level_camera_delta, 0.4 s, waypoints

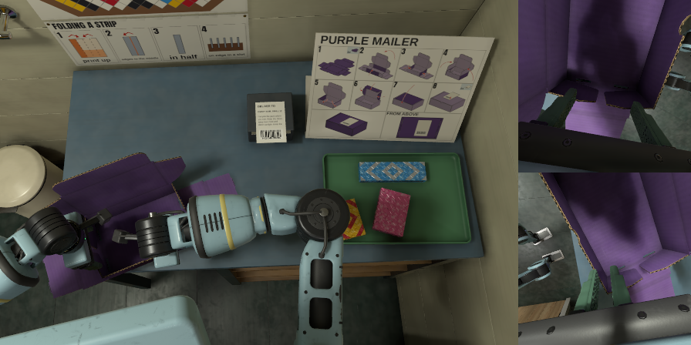R -219 1026 158, -8 99 11, -17 -12 98, 18. L -408 1045 149, 0 100 -1, 33 -1 -94, 82. Base. Camera 1945, -1 95 30, 100 1 0

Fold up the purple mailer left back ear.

R510498531506572522518 L500504499499500500499 B500500500
